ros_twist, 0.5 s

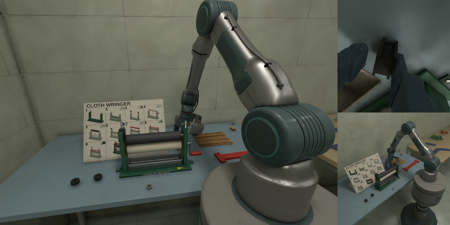R 465 227 40, -14 17 -98, -78 -63 0, 39. Base. Camera -294 220 481, 94 8 -33, 8 -100 -2

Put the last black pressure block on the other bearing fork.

twist: {linear: {x: 0.001, y: 0.000, z: 0.000}, angular: {x: 0.00, y: 0.00, z: 0.00}}
gripper: {position: 0.000}
cmd_vel: {linear: {x: 0.000, y: 0.000}, angular: {z: 0.000}}
